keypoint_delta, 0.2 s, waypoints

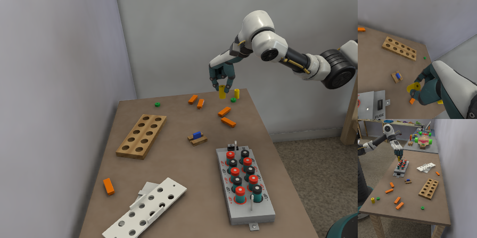R 95 435 823, 0 100 0, -82 0 58, 6, tips 16 31 124, 16 61 126, 7 45 63, -11 43 56, -22 41 51. Base. Camera 667, -6 55 83, 99 10 0

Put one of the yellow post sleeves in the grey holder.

R513537458495500504505500495t501514496i502486495m500500500r500500500l500500500 B500500500
